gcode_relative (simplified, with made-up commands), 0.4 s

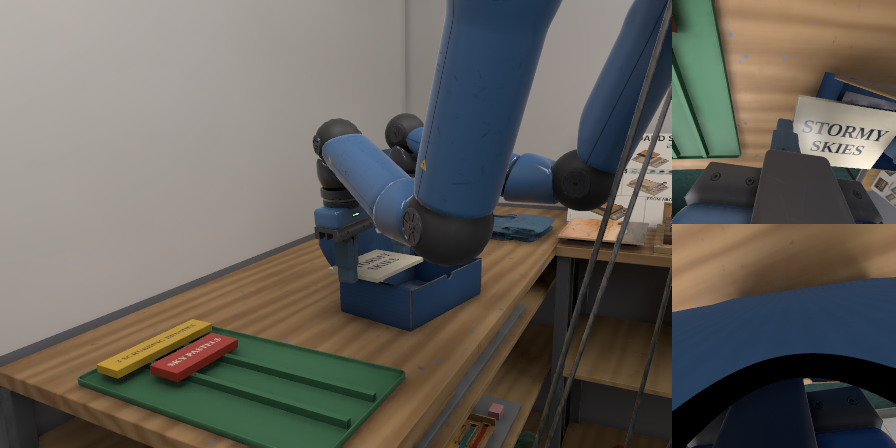R 504 -108 108, -1 8 -100, 14 -99 -8, 0. L 479 56 107, 0 -6 -100, 14 -99 6, 0. Base. Camera -187 681 394, 72 -66 -21, -68 -74 -3

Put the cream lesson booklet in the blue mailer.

T1 G91 G1 X7.7 Y-88.5 Z-1.5 A0.3 B0.2 C-2.1 S0.0
T2 G91 G1 X13.7 Y-88.2 Z-1.8 A-0.2 B0.0 C-2.0 S0.0
